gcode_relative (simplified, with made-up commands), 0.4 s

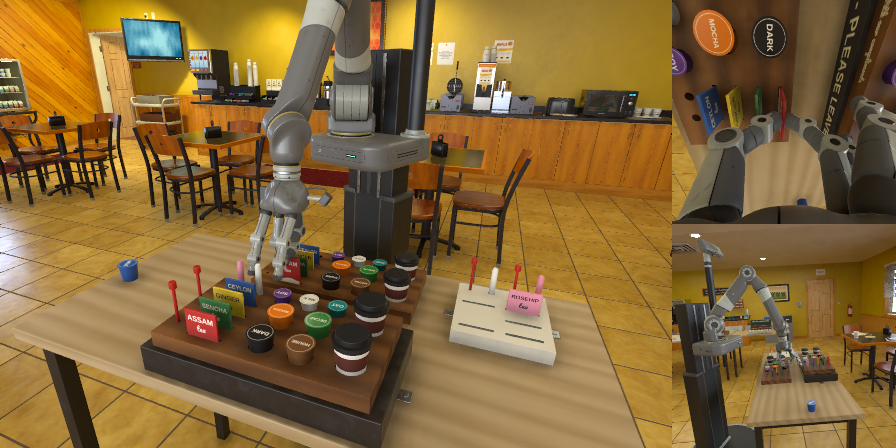R 482 174 97, 9 5 -99, 93 35 10, 0, tips 0 -14 175, 30 95 176, 0 9 178, -30 94 177. Base. Camera 1004 790 478, -69 -62 -36, -67 74 1

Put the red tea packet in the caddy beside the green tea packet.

G91 G1 X1.1 Y0.3 Z-9.3 A0.2 B0.0 C0.2 S0.0
M100 (thumb) 0.0 -2.2 0.9
M100 (middle) 0.0 6.3 2.9
